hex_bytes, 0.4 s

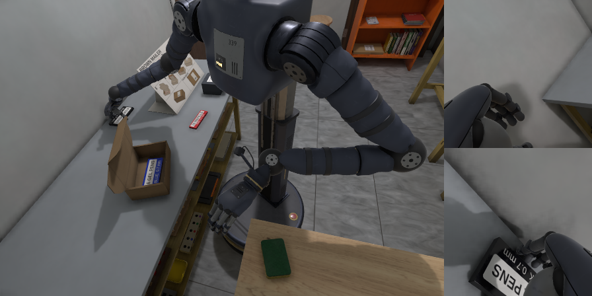R -677 806 1037, 7 97 23, -96 0 28, 78, tips 15 1 125, 21 98 126, 4 91 125, -12 90 121, -28 90 109. L -80 635 305, -39 87 -32, 67 50 54, 31, tips 15 -24 125, 21 -70 125, 5 -71 125, -13 -71 121, -28 -72 109. Base. Camera 1583, -9 73 68, 99 12 0

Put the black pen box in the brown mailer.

80580180F80080080041D80082E8008008008008007E18008017B18008027B7802800800800800800800AD1800800800800800800800800800800800800800800800800800800
